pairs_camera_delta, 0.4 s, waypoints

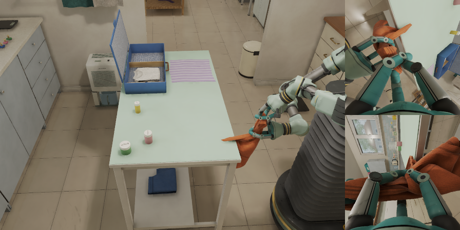R 390 86 1365, -99 10 4, 11 97 20, 0, tips 0 -9 143, 4 0 144, -6 -1 144. L 405 7 1297, -52 52 68, -84 -18 -51, 21, tips 0 -12 139, 2 17 141, 24 -9 134. Base. Camera 1855, -1 -75 -66

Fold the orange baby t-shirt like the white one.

R: position x=+14 y=+1 z=+1 rotation rx=+0.0 ry=-0.2 rz=-0.6 grip=+35 thumb thumb_x=+0 thumb_y=+22 thumb_z=-15 index index_x=-32 index_y=-16 index_z=-31 middle middle_x=+33 middle_y=-15 middle_z=-32 | L: position x=+6 y=-2 z=-1 rotation rx=-0.2 ry=+0.0 rz=+0.0 grip=+29 thumb thumb_x=+0 thumb_y=-14 thumb_z=-13 index index_x=-35 index_y=+1 index_z=-30 middle middle_x=+7 middle_y=+27 middle_z=-19 | base forward=+0 left=+0 turn_left=+0.0
